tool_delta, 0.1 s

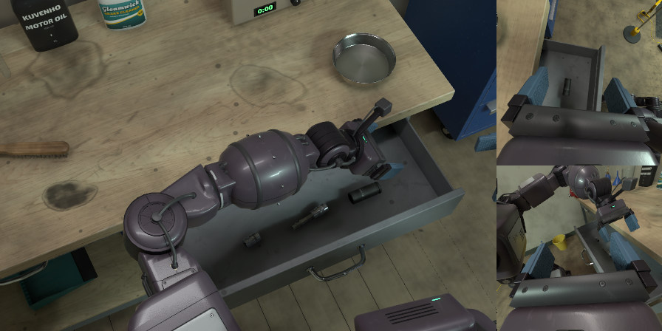R 399 936 485, -99 7 -10, -9 8 99, 94. L 234 1051 589, 71 64 30, 39 -1 -92, 94. Camera 2067, -3 88 47, 100 3 0

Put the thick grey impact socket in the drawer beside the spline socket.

R500500500 L504511482500500500500
